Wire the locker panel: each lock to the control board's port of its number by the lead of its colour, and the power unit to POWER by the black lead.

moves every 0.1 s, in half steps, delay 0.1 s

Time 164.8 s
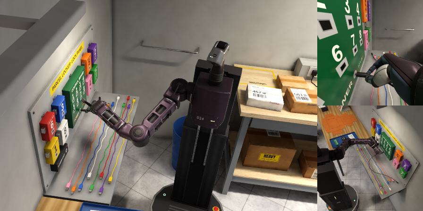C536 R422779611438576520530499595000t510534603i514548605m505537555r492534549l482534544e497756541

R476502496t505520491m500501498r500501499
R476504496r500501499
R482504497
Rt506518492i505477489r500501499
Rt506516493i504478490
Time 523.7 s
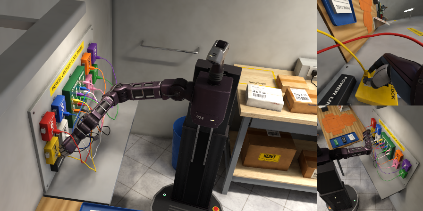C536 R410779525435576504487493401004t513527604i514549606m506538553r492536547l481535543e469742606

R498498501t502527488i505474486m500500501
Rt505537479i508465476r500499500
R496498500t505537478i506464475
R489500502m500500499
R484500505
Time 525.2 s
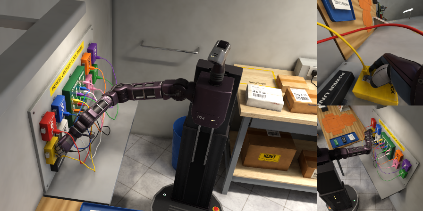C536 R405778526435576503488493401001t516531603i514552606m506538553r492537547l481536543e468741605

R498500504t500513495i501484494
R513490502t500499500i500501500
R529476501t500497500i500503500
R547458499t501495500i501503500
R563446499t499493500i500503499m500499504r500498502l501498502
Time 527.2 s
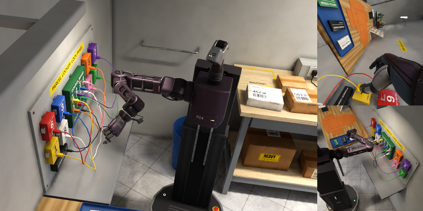C536 R461751528435576504487494401033t513508605i513570605m505537562r492534556l482533550e467725611

hold
hold
R492504498501500502500t500513500i500488500
R479510497502500503500
R459518495503500505500t500511500i500489500
R439524493503498505500t500509498i501491498r500500499l500500499
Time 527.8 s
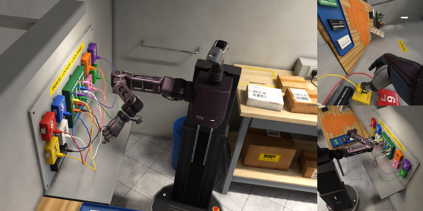C536 R458753528434575504487494401017t513518605i513560605m505537562r492534556l482533550e467726612

R422530492504498507500t500502500i500497500r499500500l501500500
R414534490505498508500t501511497i502488497m500500499r500500499l500500499
R411536489505498508500t500498501i500502501m500500501r500500501l500500501
R414536490505498508500t501513496i501488496m500500499r500500499l500500499
R421538490505498508500t499495501i498506501m500500501r500500501l500500501
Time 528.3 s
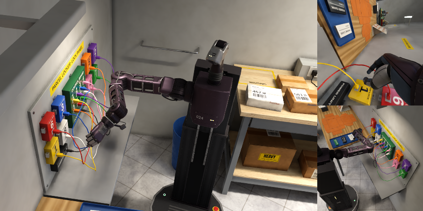C536 R436761526430571507489498401006t513526604i514552604m505537562r492534555l482532550e467727612

R434538492
R444542493502500503500
R454542494i500503501
R462540495
R468536498
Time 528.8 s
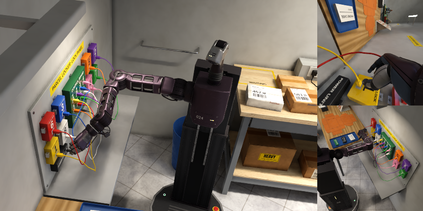C536 R420772524427568508489500401011t512523604i513556605m505537563r492534556l482532551e466721606

R474530500
R479524501
R487518501
R491510501
R496504500
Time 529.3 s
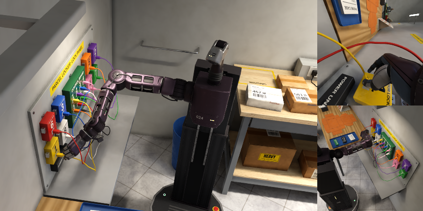C536 R414779524427568508489500401012t512522604i513556605m505537563r492534556l482532551e466719601

R498502501
hold
hold
hold
R501496502t500502500i500498500r500500499l501500499
R499496503t501509498i501491498m500500498r500500498l501501498
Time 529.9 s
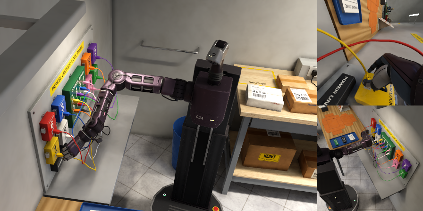C536 R413780524427568508489500401012t512522604i513556605m505537563r492534556l482532551e466719601

Rt500504500i500495500m500500499r500500499l500501500
Rt500503501i500497501l500500501
Ri500498501m500500501r500500501
Rt500503500i501495500
Rt500505500i501494500
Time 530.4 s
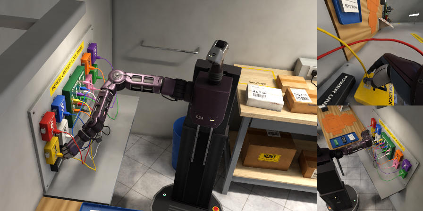C536 R412779525427568508489500401003t513528605i513549606m505537562r492534555l482533550e466719601

Rt500505500i501494500
Rt500502499
Rt501512496i502487495m500500499r500500499l500500498
Rt502521492i503479491m500500497r500500497
Rt503525489i504476487l501500498
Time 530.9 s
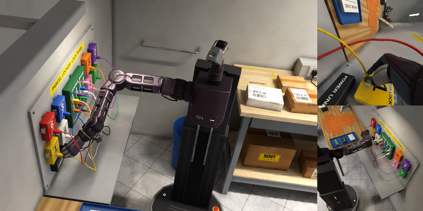C536 R412779525427568508489500401000t513530605i515543606m505537562r492534555l482533550e466719601

R498498501t503526489m500500497r500500498l501500498
R496498500i504476487m500500497r500500498
R491496501t502522491i504478489r500500498l500500498
R484496501t502524489i504476487m500500497r500500498l500500498
R480498503t503526488i505475486r500500498
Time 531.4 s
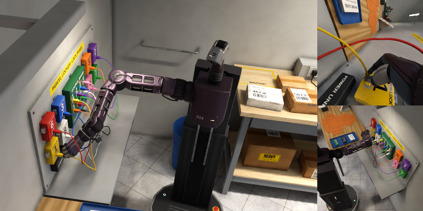C536 R412779525428568508489500401000t513532604i514543606m505537557r492533551l482533547e466719601

R479498504m500500498r500500498l500500498
R480498505m500500498r500501498
R479498508l500501498
hold
Rm500501499r499501499
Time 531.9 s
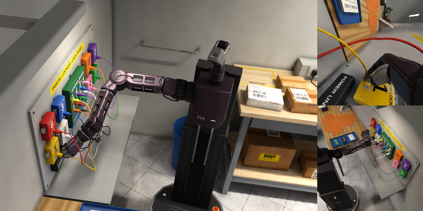C536 R412779524428569507490500401000t515531605i515542605m505537554r492534548l482534544e466719600

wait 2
R482498509
R484498508r500501499l500501499
R487498506
R493498504
R498496504
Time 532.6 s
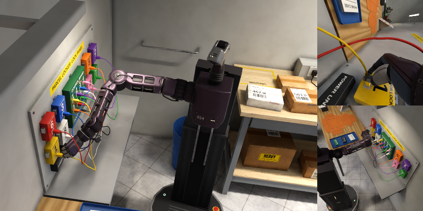C536 R412779524428569508489500401000t515531605i515542605m505538553r491536547l482535542e466719601

R501496502
R503496501
hold
Rt501518492i503485492m500499502r500500501l500500501
Rt499502498i500502499m500500505r500499505l500499503
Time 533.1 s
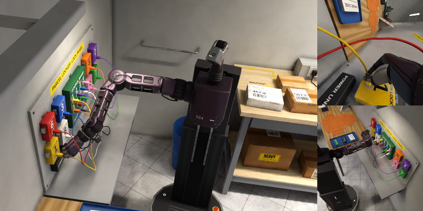C536 R412780525427568508489500401000t514532605i514542605m505538553r491536547l482535543e465719601

Rt498491500i498513501m500498507l501498506
R503494498t498490500i498515500m500499507r500499506l500499504
Rt498490500i498515500r500499504
Rt500496500i500506500l500500501
R503500501i500501500l501500501
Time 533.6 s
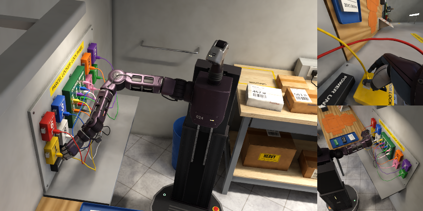C536 R412779524427568508489500401013t512521604i513558605m505536562r492534555l481533548e466719601

Rt500501500r500500501l501500501
Rl500500501e501488494
Rl500500501e502478492
Re502476487
Re501476483
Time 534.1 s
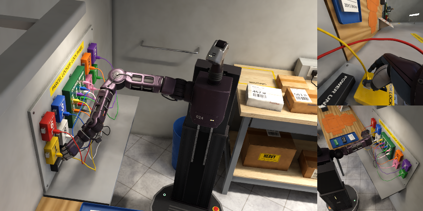C536 R412779524427568508489500401012t512522604i513558605m505536562r492534555l482533549e466716599

R504496500
R509492499e502488499
R517486501e501492506
R524476501
R530464503
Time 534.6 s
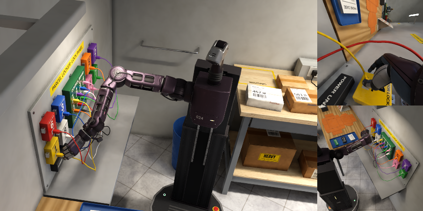C536 R415777524427568508489500401012t512522604i513558605m505536562r492534556l482533549e466712599

R532454506
R535446507
R540440508
R553442509
R565450509e516444514
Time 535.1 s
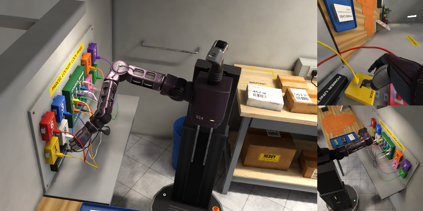C536 R425764526427568508489500401012t512522604i513558605m505536562r492534556l482533549e468706606

R578458508
R587466507
R592472504
R596476504
R591476502
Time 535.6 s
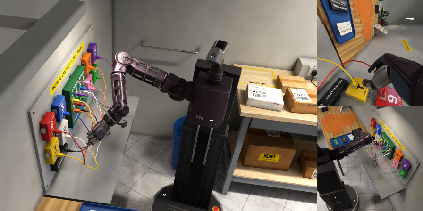C536 R447755528427568508489500401012t512522604i513558605m505536562r492534556l482533549e471697608

R581478501t500497500i500501500e506474487
R564484500t500486500i500513500e507470481
R544490499e505478485
R525494499
R512498500i500503500
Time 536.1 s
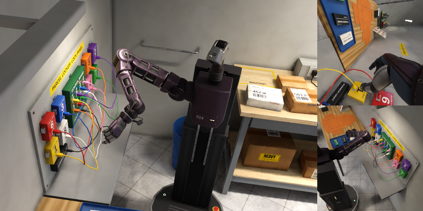C536 R461751528427568508489500401031t512509604i513570605m505536562r492534556l482533549e472692605

hold
hold
hold
hold
hold
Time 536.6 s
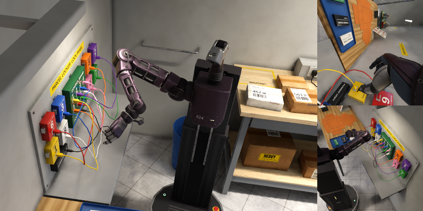C536 R461751528427568508489500401033t512508604i513570605m505536562r492534556l482533549e472692604

hold
hold
hold
hold
hold
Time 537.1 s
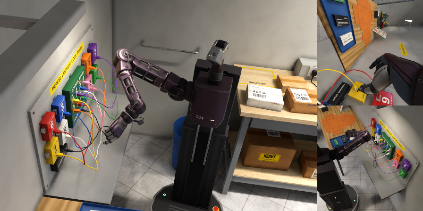C536 R461751528427568508489500401033t512508604i513570605m505536562r492534556l482533549e472692604

done
